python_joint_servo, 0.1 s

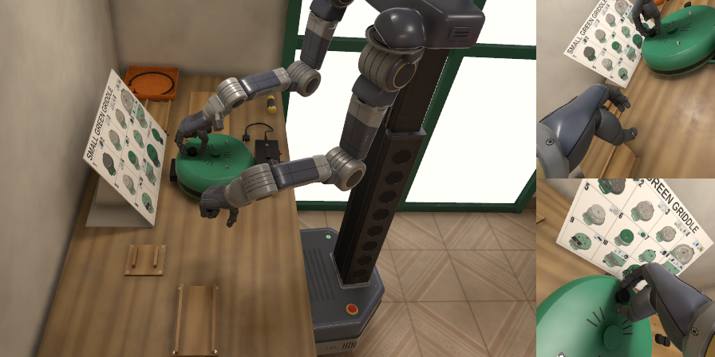R joints -20 17 -13 81 -22 -72 47, 509 -37 123, -1 0 -100, 98 -20 0, 32, tips 16 23 125, 24 70 126, 6 70 126, -10 40 63, -21 39 58. L joints 23 15 5 92 34 -93 -67, 455 279 163, 0 0 -100, -72 70 0, 41, tips 15 -19 125, 24 -74 125, 6 -75 125, -10 -40 66, -21 -39 59. Torso joints 742. Base. Camera 544 1090 1092, -17 -70 -69, -98 17 8
right.servo_j([-0.350, 0.300, -0.227, 1.420, -0.392, -1.256, 0.816])
right.gripper.move(0.032)
right.move_thumb(0.016, 0.023, 0.125)
right.move_index(0.024, 0.070, 0.126)
right.move_middle(0.006, 0.070, 0.126)
right.move_ring(-0.010, 0.040, 0.063)
right.move_little(-0.021, 0.039, 0.058)
left.servo_j([0.409, 0.262, 0.089, 1.597, 0.591, -1.623, -1.165])
left.gripper.move(0.041)
left.move_thumb(0.015, -0.019, 0.125)
left.move_index(0.024, -0.074, 0.125)
left.move_middle(0.006, -0.075, 0.125)
left.move_ring(-0.010, -0.040, 0.066)
left.move_little(-0.021, -0.039, 0.059)
torso.move(0.742)
base.move(0.000, 0.000, 0.000)

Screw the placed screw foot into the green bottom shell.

right.servo_j([-0.047, 0.264, -0.429, 1.479, -0.056, -1.098, 0.269])
right.move_thumb(0.015, 0.023, 0.125)
right.move_ring(-0.010, 0.041, 0.064)
right.move_little(-0.021, 0.039, 0.059)
left.servo_j([0.408, 0.263, 0.089, 1.595, 0.590, -1.622, -1.165])
left.move_thumb(0.015, -0.019, 0.124)
left.move_index(0.024, -0.075, 0.125)
left.move_middle(0.006, -0.074, 0.126)
left.move_little(-0.021, -0.039, 0.060)
